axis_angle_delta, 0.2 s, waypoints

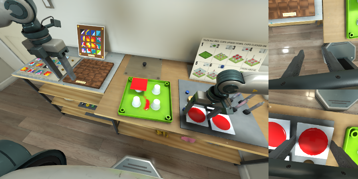R 447 -281 60, 0 0 -100, 10 100 0, 107. L 431 388 258, 0 0 -100, 0 -100 0, 60. Base. Camera 130 13 587, 64 11 -76, 17 -99 0

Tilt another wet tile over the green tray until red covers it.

right position: 1.0 4.6 3.3; rotation: 0.00 0.01 -1.00 10.2; gripper: 9.7
left position: 0.0 0.0 0.0
base: 0.0 0.0 0.0
